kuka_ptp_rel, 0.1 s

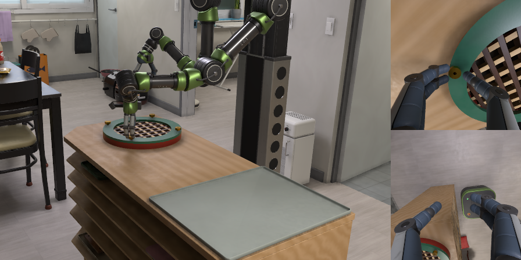R joints 67 -8 135 37 -103 132, 266 -482 980, 1 0 -100, -100 4 -1, 54, tips 0 -36 146, 12 35 146, -12 35 147. L joints -11 41 51 37 -110 69, 646 50 903, 0 0 -100, -64 -77 0, 25, tips 0 22 145, 12 -20 146, -12 -20 146. Torso joints 665. Base. Camera 1510 1632 1527, -57 -76 -32, -81 59 3

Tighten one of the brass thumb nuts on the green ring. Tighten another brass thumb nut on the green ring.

R: GRIP(54.0)
L: PTP_REL {A1 -0.04, A2 -0.05, A3 0.48, A4 0.12, A5 -0.32, A6 0.32}
L: GRIP(27.4)
